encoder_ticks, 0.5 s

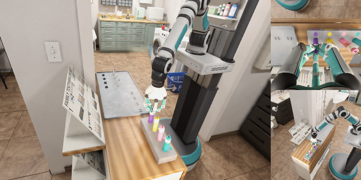R joints -33 44 92 0 44 2, 546 321 132, 0 0 -100, 85 52 0, 14, tips 0 -15 147, 15 -5 146, 9 12 147, -10 12 147, -15 -5 147. Torso joints 814. Base. Camera 902 851 632, -35 -77 -53, -93 37 9
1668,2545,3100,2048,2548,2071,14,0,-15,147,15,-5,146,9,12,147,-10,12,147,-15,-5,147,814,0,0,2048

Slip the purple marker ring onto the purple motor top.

1668,2545,3100,2048,2548,2071,20,0,-19,147,19,-7,147,12,15,147,-12,16,147,-19,-7,146,814,0,0,2048
